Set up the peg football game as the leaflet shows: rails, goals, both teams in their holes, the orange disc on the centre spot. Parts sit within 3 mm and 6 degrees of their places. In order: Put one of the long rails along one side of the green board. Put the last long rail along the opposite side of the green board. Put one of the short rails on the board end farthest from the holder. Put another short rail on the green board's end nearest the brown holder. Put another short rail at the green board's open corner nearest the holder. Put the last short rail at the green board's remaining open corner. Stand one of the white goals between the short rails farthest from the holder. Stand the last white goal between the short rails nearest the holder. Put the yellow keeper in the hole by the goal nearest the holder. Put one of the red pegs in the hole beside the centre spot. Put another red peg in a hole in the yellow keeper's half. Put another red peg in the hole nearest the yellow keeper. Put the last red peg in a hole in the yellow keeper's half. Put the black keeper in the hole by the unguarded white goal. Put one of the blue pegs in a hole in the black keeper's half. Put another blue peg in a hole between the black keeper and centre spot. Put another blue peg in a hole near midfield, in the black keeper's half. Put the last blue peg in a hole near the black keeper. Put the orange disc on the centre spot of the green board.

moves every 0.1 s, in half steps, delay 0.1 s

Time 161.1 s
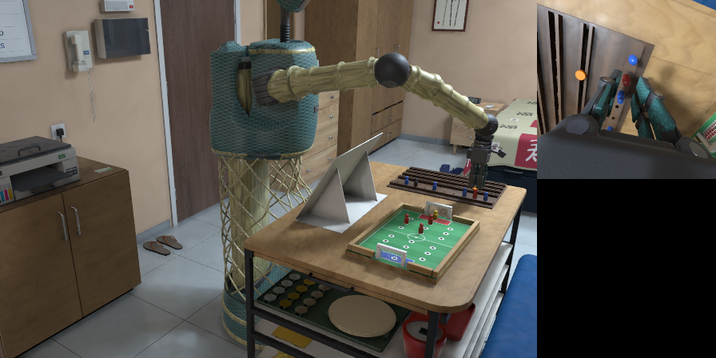C520 R703664690500600500442500418028e601550657

hold
R500510500
R500526500
R500538500
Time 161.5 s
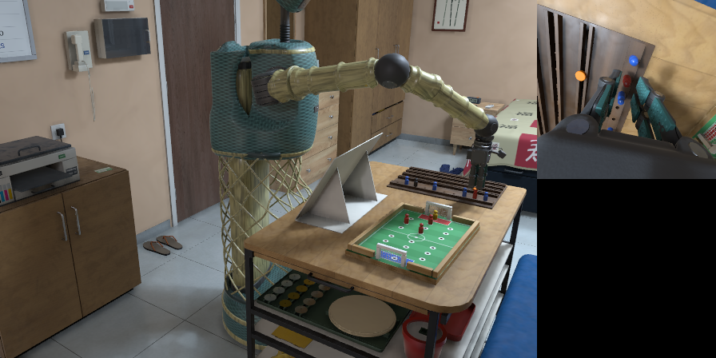C520 R703666690500600500442500418028e602552657

R500540500
R500534500
R498528499
R501518498
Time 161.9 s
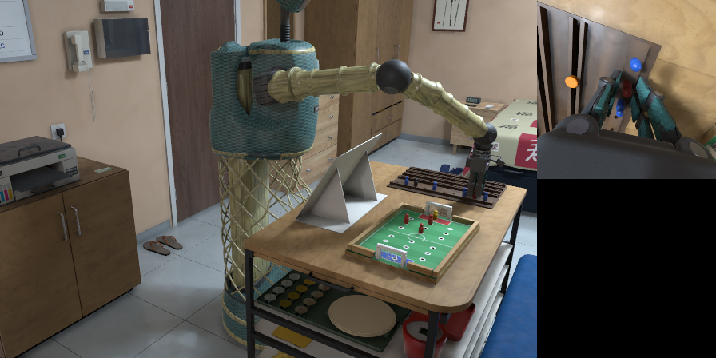C520 R703674690500600500442500418028e603557658

R501508498
hold
hold
R499498502500500500472
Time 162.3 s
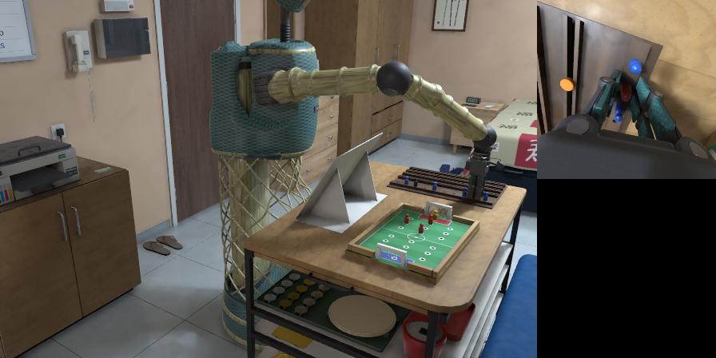C520 R703675690500600500442500418028e603557658

hold
R500500500
R500500500
hold
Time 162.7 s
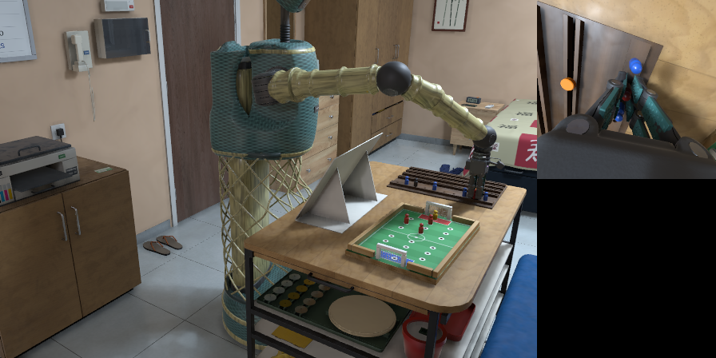C520 R703675690500600500442500418011e603557658

R500488500
R500470500
R491452489
R479442474
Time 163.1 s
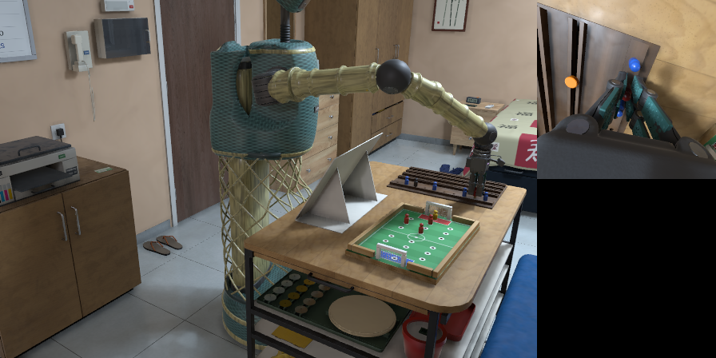C520 R702670689501600499442500418011e601554657

R464446452
R449456432500502500500
R439470418
R436480415
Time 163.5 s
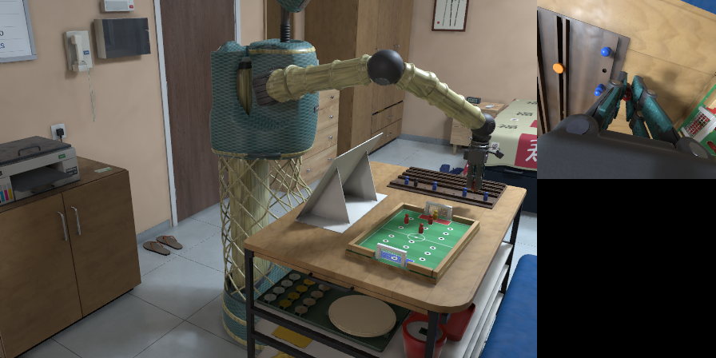C520 R692660675501600499441500419011e590545645

R438488415
R436494415499502502500
R435496412
R437496413
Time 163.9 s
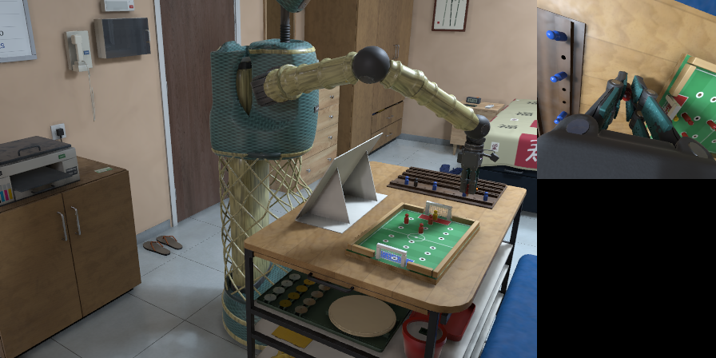C520 R679658657501600499441500419010e575543633

R437498413
R437498413499502502500
R436502415
R436504415
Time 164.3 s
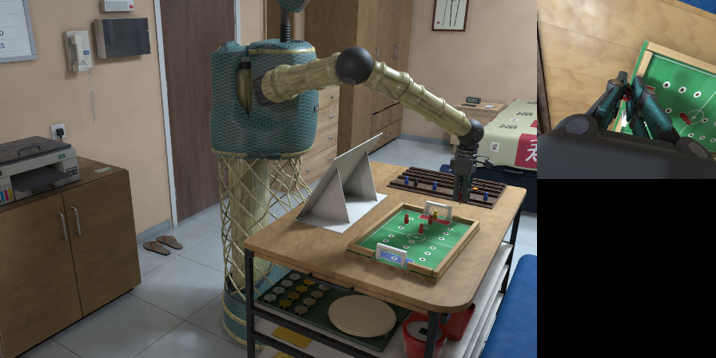C520 R665658637501600499440500420010e560543623

R438510415
R441512420
R445520426500502500500
R454526438
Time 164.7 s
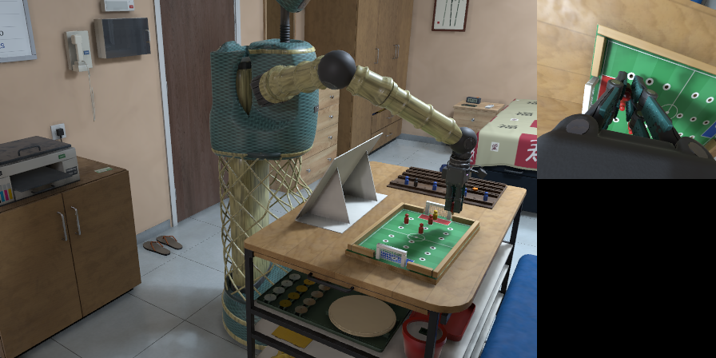C520 R652661620501600499440500420010e546545616

R466532457
R480536472
R490532486
R498522495
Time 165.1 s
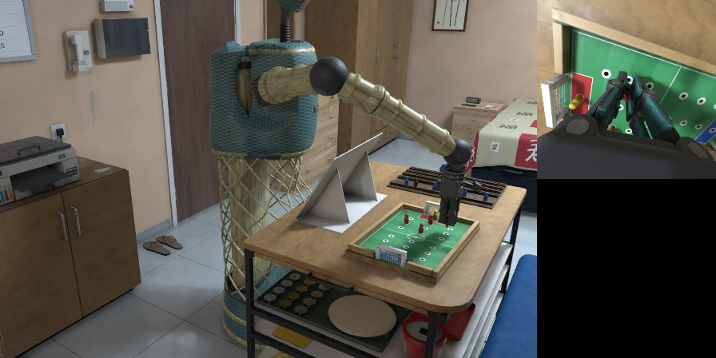C520 R647669612500600500439500420010e543550614

R498512499
R499504502
hold
hold
hold
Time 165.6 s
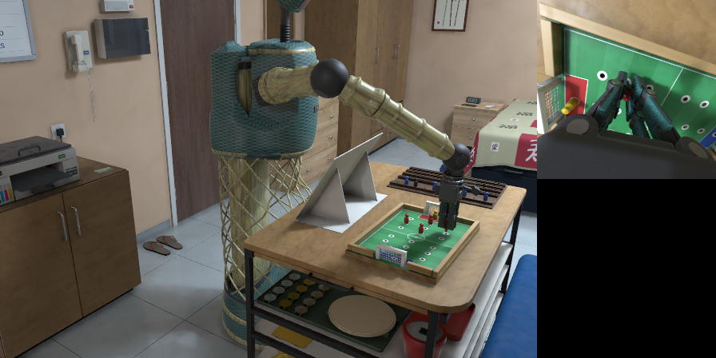C520 R647670612500600499439500420010e543550614

R499502502
R500504500
R500506500
R501506503
R501508503
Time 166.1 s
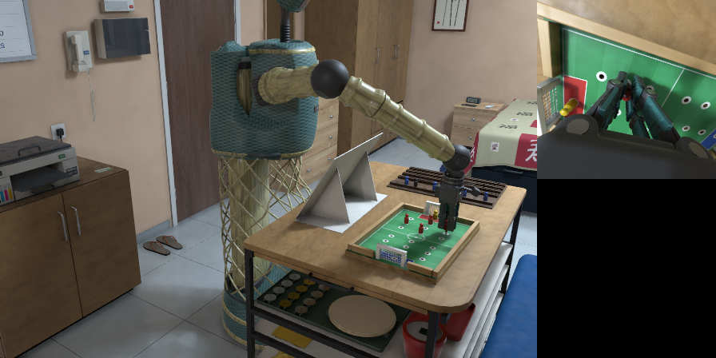C520 R647672612500600499439500420010e544551614

R499508502
R499510502
R499510502
R500510500
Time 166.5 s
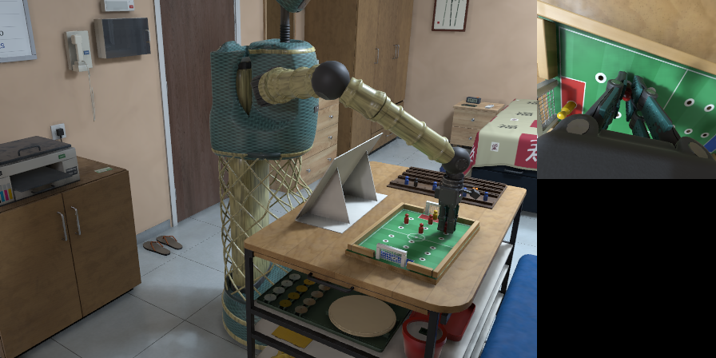C520 R647674612500600499439500420010e544552614

R500508500
R499504502
hold
hold
R501500503500500500517
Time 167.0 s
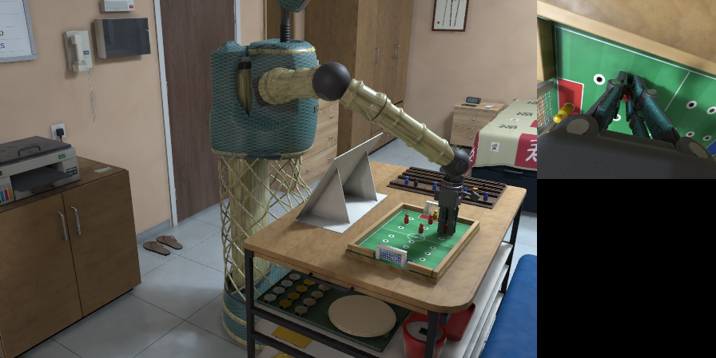C520 R647675612500600499439500420010e545553614

hold
hold
hold
R500496500
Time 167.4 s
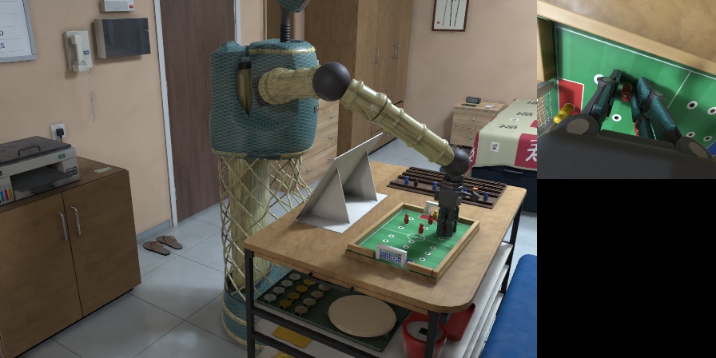C520 R647675612500600499439500420028e545553614

R499476502
R499450504
R500434523500506500500
R503430547499516502500
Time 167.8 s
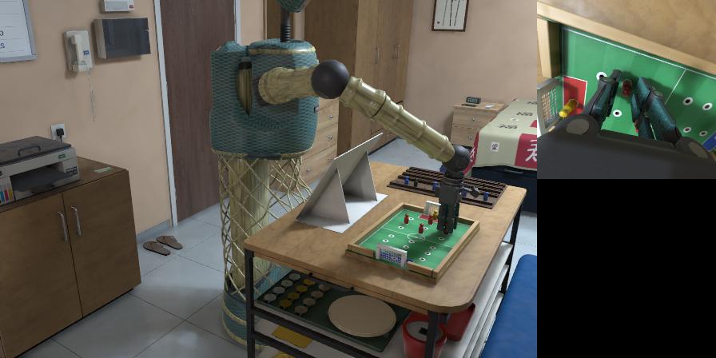C520 R647668613501600499439500421028e542548614

R506444576499524502500
R507460596499530502500
R508474606500532500500
R508482611502534501500
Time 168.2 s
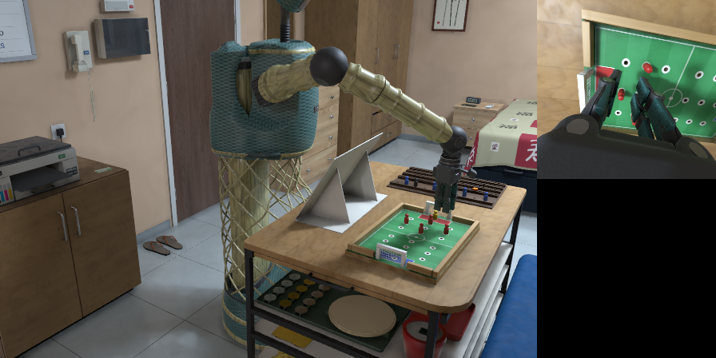C520 R648658630500600499425499434028e545538618

R506490612502534501500
R508494611501534503500
R508498611501534503500
R508498613500534500500
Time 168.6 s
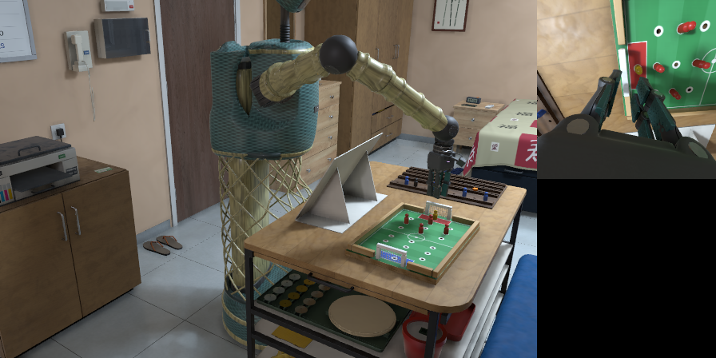C520 R650656654500600499411499455028e555531625

R507500610500534500500
R508502611500534500500
R510504611502534501500
R510504611502534501500
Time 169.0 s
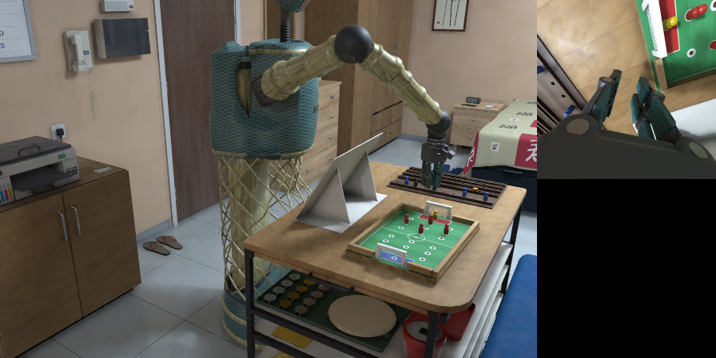C520 R651656678500600499402500479028e568525636

R509504609500534500500
R507506610500534500500
R508508611501534498500
R510508607501534498500
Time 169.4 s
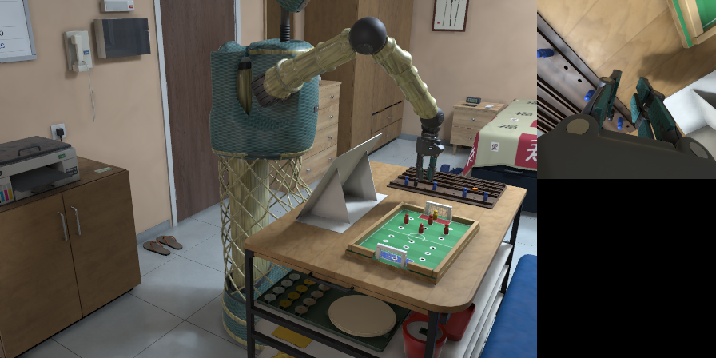C520 R653658702500600499400500505028e582520651

R509510598500532500500
R507510589502528501500
R506512574502522501500
R506514557501518498500
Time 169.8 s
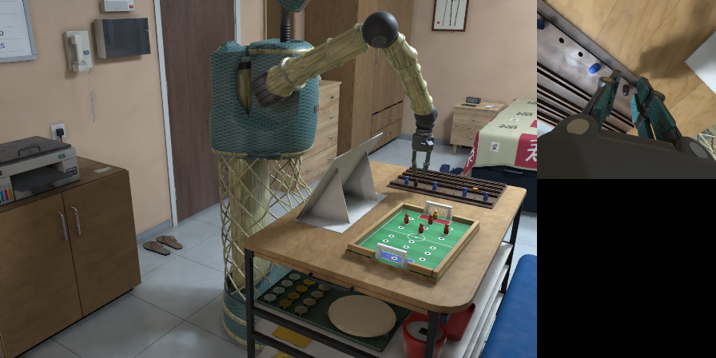C520 R655660722500600500404500527028e593518665

R502518537501512498500
R500518519500506500500
R500512506
R501504503
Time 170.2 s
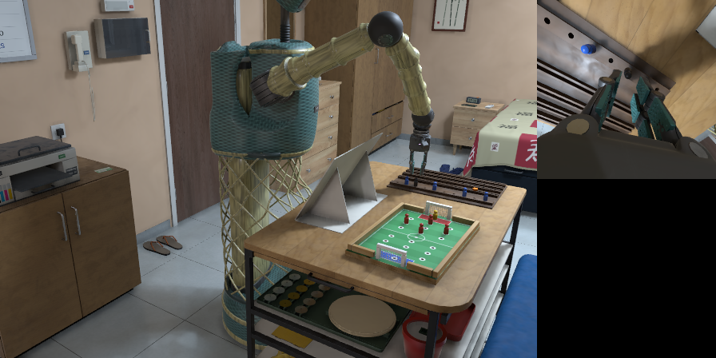C520 R656664729500600499406500534028e597519671

hold
hold
R500514500
R503530499
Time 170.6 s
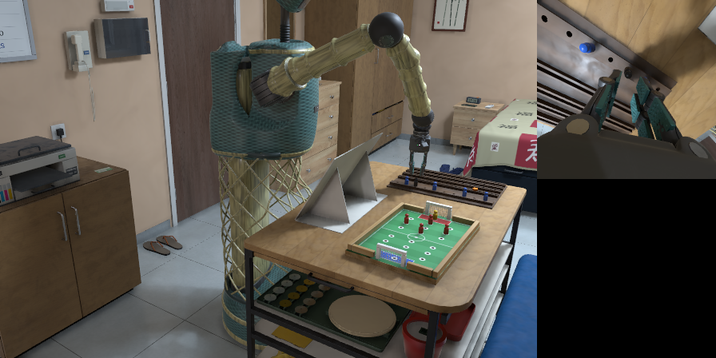C520 R656664730500600500406501534028e597519671

R503540499
R503538499
R498532499e513524500
R498524499
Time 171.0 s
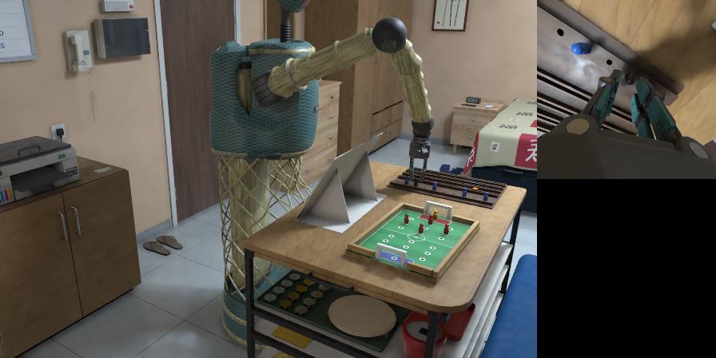C520 R656672729500600500406500534028e601525672

R498516499
hold
R501500503
R499500502500500500472
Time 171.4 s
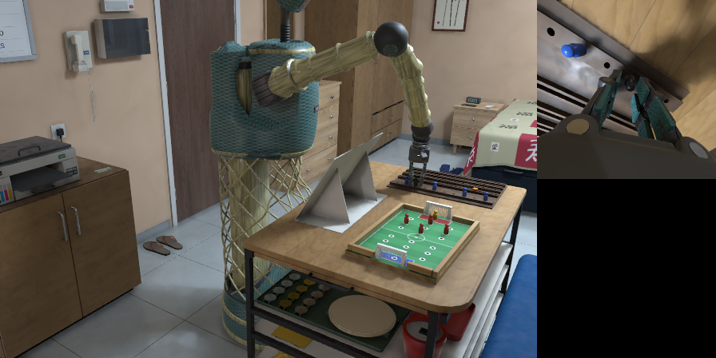C520 R656675729500600500406500534028e602526672

hold
hold
hold
R500496500
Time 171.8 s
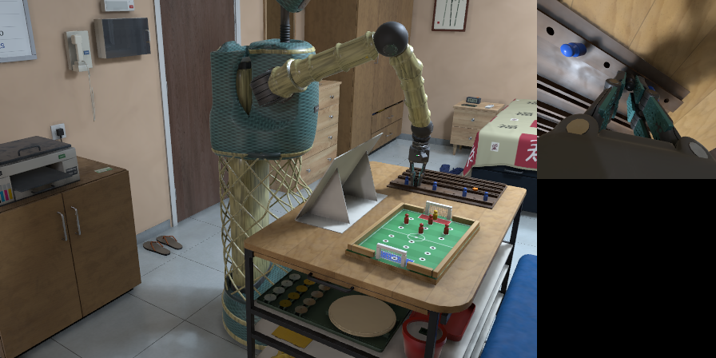C520 R656675729500600500406500534014e602526672

R500482500
R499466497
R491454482
R484450461
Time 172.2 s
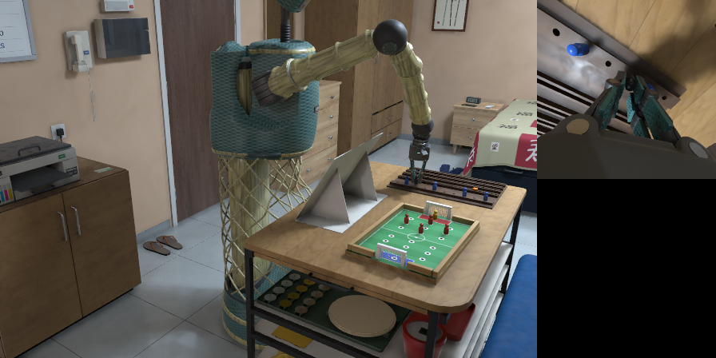C520 R656670729500600500406500534014e598522670

R474456434500502500500
R464468414
R461478404
R460486402
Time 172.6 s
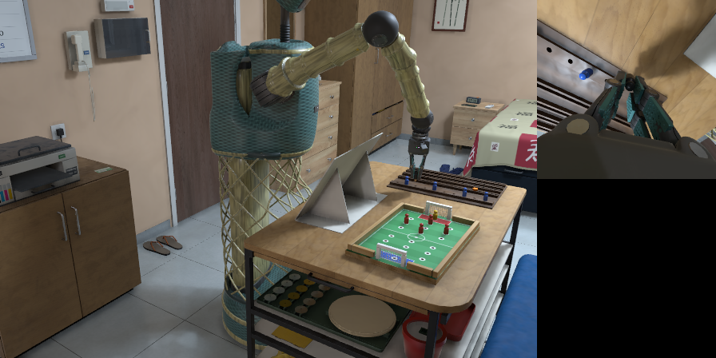C520 R650662713501600500406501535014e585516657

R459490399
R458492401
R460494402
R460498402
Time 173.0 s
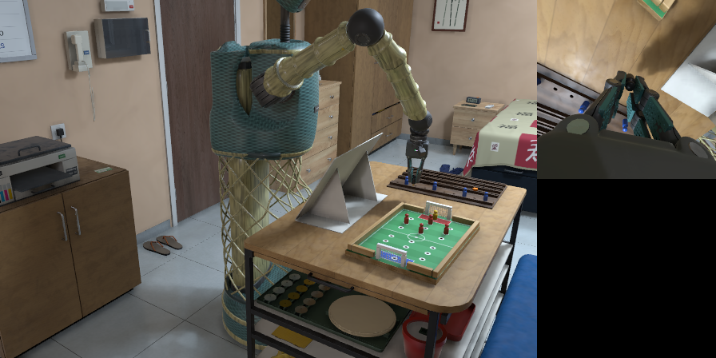C520 R641660691501600500406501535014e569515642

R462498402500502500500
R460500402
R460500402
R460500400
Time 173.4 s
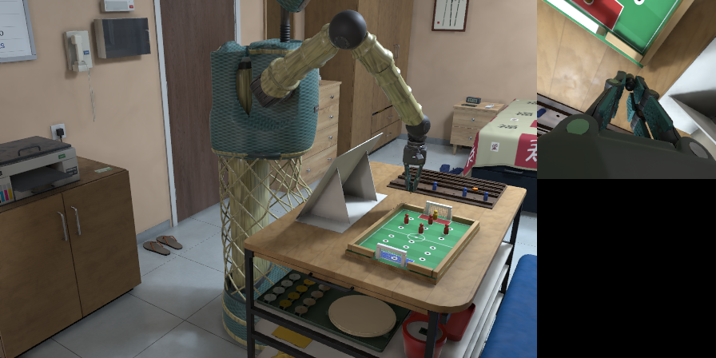C520 R632659669501600500407501536014e552518630

R462500402
R460500402
R460500400497502501500
R460502402
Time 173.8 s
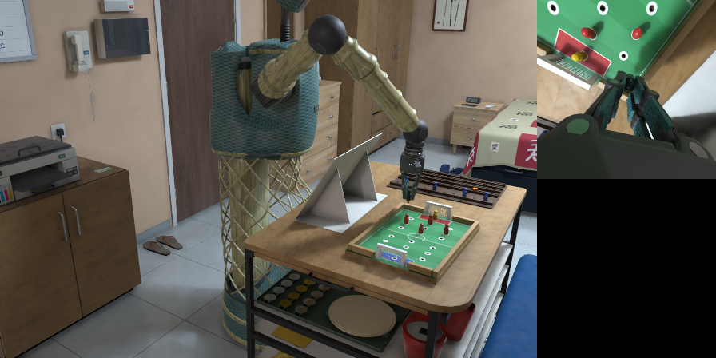C520 R623659647501600500407501536014e535521621

R461502404
R462500402
R463500405e433528473
R464500407
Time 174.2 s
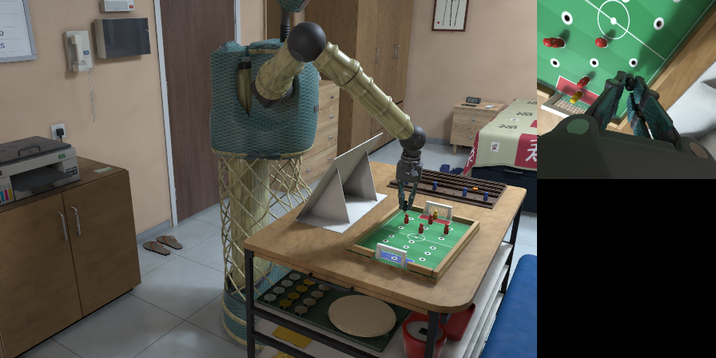C520 R615660626500600500407501537014e520527615

R465504412
R467504419
R469504424
R472502427
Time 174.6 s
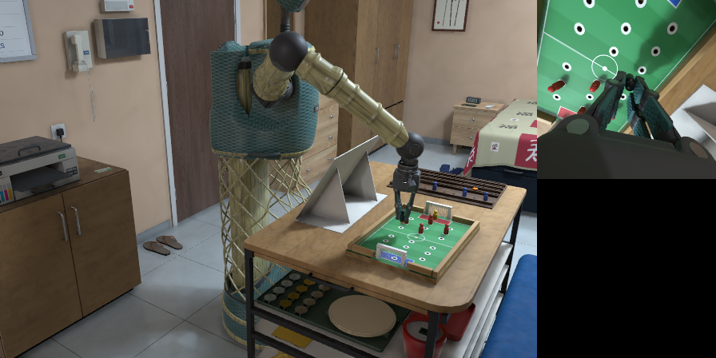C520 R607661607500600500407500537014e509532611

R473504431498502499500
R475506437
R476508441
R478508446
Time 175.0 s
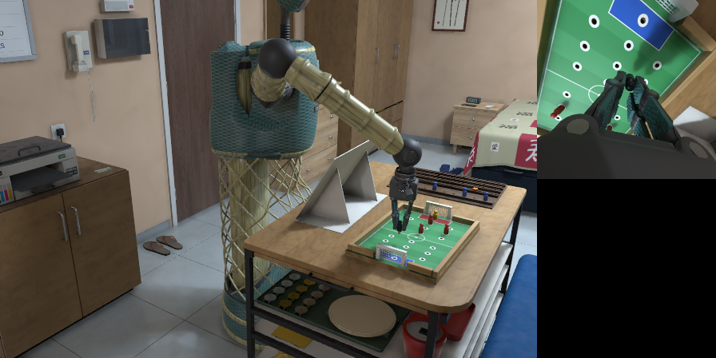C520 R601662592501600499407501538014e502537609

R481508451
R483508456
R484510461
R486510466
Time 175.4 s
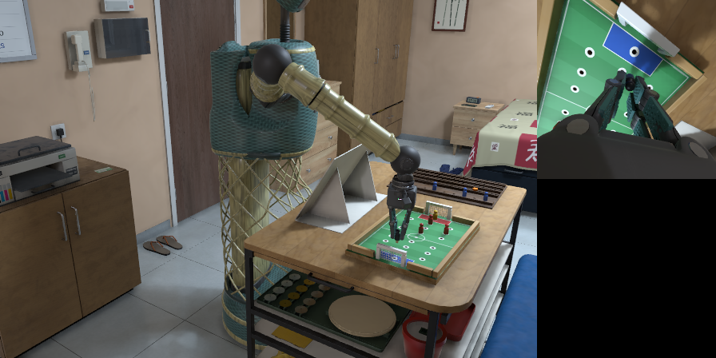C520 R597664581500600499407501538014e500540608

R490512473
R492514480
R494516487
R496516492
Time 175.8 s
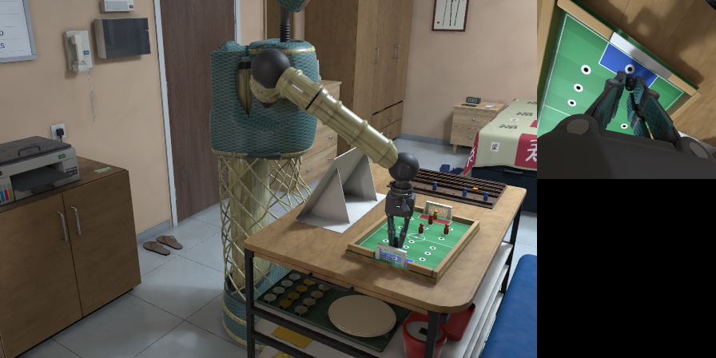C520 R595667575500600499407501538014e499543607

R499512497
R499508502
R499504502
hold
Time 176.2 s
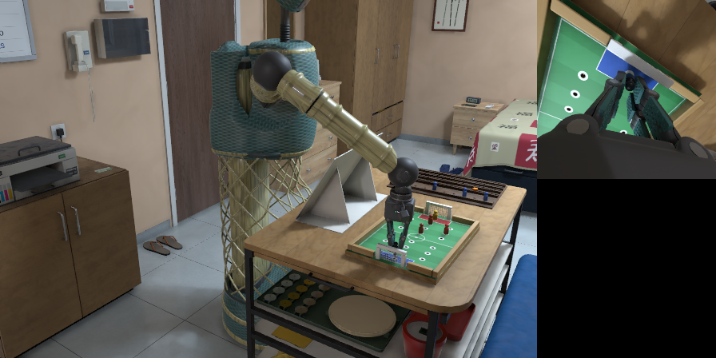C520 R594670575500600499407501538014e500544607

hold
hold
R501500503
R502502505
R502504505
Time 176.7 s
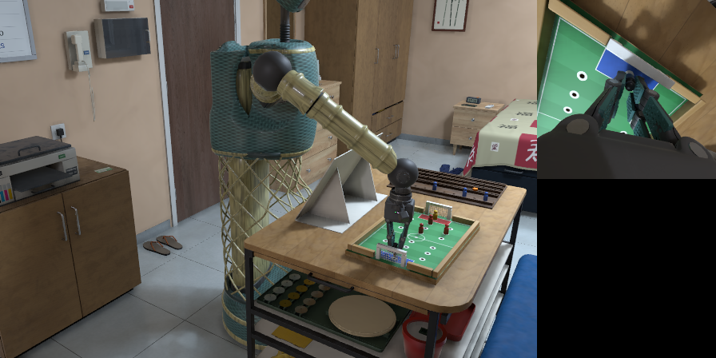C520 R594671575500600499407501538014e501544607

R501504503
R500504500
R499502502
R499502502
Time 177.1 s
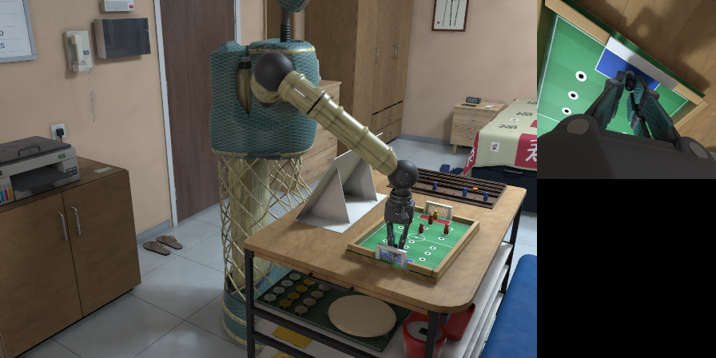C520 R594672575500600499407501538014e501544607

R499502502
R501502503
R502502501
R500504500
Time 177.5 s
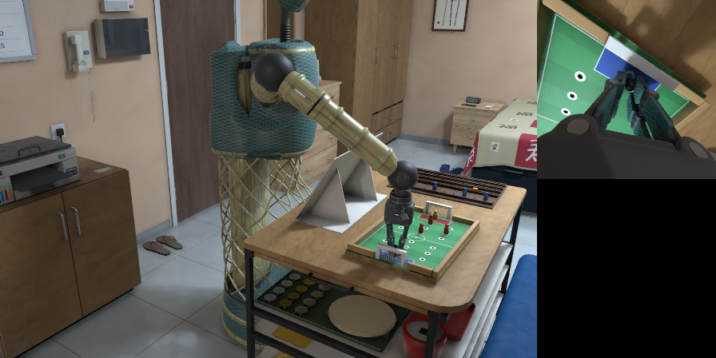C520 R595672575500600499407501538014e502544607

R499506502
R499510502
R499510502
R499506502
